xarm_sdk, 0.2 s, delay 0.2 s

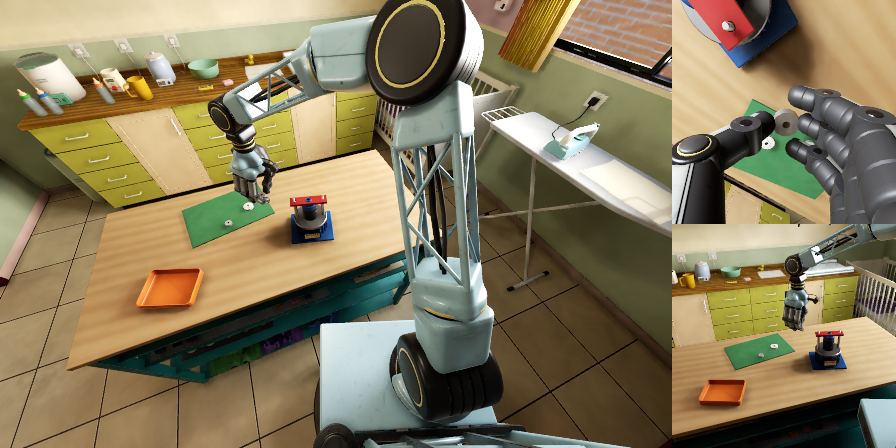R 592 429 216, 0 0 -100, -84 54 0, 21, tips 0 -21 175, 30 12 176, 0 23 179, -30 13 176. Camera 15 201 783, 61 -2 -79, -4 -100 0
arm.set_servo_cartesian([592.0, 428.6, 216.3, 180.0, -0.3, -122.8])
arm.set_gripper_position(116)
arm.move_thumb(0.0, -20.9, 174.8)
arm.move_index(30.3, 12.2, 175.8)
arm.move_middle(0.0, 23.3, 179.1)
arm.move_ring(-30.3, 13.4, 176.2)

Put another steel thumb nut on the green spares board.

arm.set_servo_cartesian([586.0, 527.4, 196.9, 180.0, 0.6, -155.8])
arm.set_gripper_position(33)
arm.move_thumb(0.0, -12.9, 171.9)
arm.move_index(30.3, 12.0, 175.9)
arm.move_middle(0.0, 9.2, 174.8)
arm.move_ring(-30.3, 13.3, 176.2)
